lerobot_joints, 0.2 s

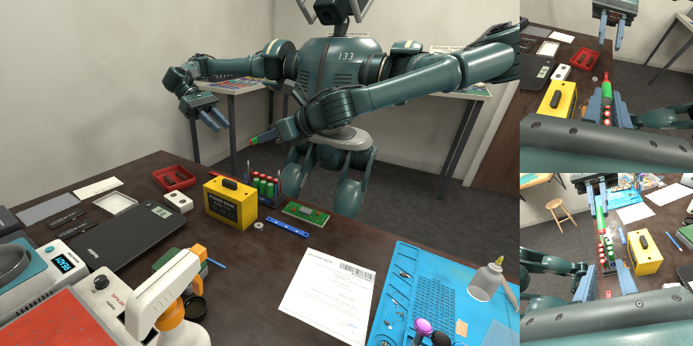R joints 83 70 -84 106 -41 60 -69, 430 -178 203, 0 84 -54, 100 0 0, 32. L joints 109 37 -119 104 -13 31 -81, 435 -19 205, -7 -87 -49, -100 8 0, 16. Torso joints 309. Base. Camera 950 316 436, -72 -49 -48, -57 82 0
{"right_j1.pos": 82.5, "right_j2.pos": 69.7, "right_j3.pos": -84.4, "right_j4.pos": 105.6, "right_j5.pos": -40.9, "right_j6.pos": 60.1, "right_j7.pos": -69.2, "right_grip.pos": 29, "left_j1.pos": 108.8, "left_j2.pos": 36.8, "left_j3.pos": -119.1, "left_j4.pos": 104.1, "left_j5.pos": -12.7, "left_j6.pos": 31.5, "left_j7.pos": -80.5, "left_grip.pos": 15, "t1.pos": 309.0, "forward.pos": 0.0, "left.pos": 0.0, "turn_left.pos": 0.0}

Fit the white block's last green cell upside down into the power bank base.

{"right_j1.pos": 89.5, "right_j2.pos": 69.9, "right_j3.pos": -86.5, "right_j4.pos": 106.4, "right_j5.pos": -54.9, "right_j6.pos": 69.4, "right_j7.pos": -58.8, "right_grip.pos": 29, "left_j1.pos": 120.7, "left_j2.pos": 25.0, "left_j3.pos": -128.0, "left_j4.pos": 101.3, "left_j5.pos": -17.3, "left_j6.pos": 34.0, "left_j7.pos": -68.8, "left_grip.pos": 8, "t1.pos": 308.9, "forward.pos": 0.0, "left.pos": 0.0, "turn_left.pos": 0.0}
